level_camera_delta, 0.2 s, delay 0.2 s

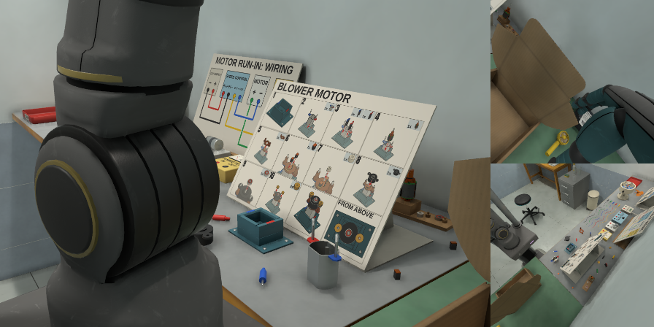R 312 38 222, 0 100 0, 73 0 68, 81, tips 13 -10 103, 18 89 104, 3 90 105. Base. Camera 411, 0 30 95, 100 1 0

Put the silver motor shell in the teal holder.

R487501519500481500484t500512501i500487501m500488500 B500500500
